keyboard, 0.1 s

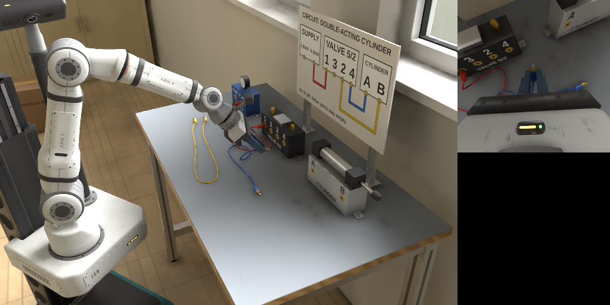R 53 690 1095, 65 76 3, 5 0 -100, 11. Base. Camera 765, -3 54 84, 100 6 0

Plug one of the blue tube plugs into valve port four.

> f3 w7 q4 x11
